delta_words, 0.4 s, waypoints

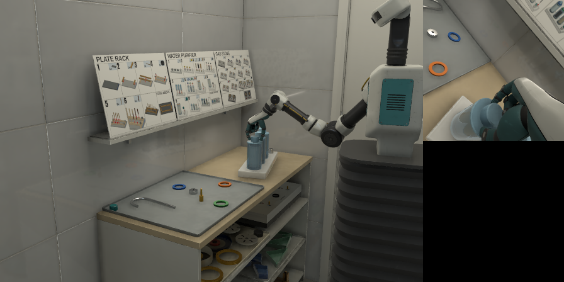R 216 458 1952, 1 100 2, -98 1 18, 26, tips 16 18 124, 16 75 125, 7 44 66, -10 41 58, -22 40 53. Base. Camera 654, 0 24 97, 100 0 0

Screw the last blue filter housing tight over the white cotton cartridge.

R up 1 away 2 tipnear 1 ccw 48 close 4t499503500i499498500m500500509r500499508l501499507 B500500500
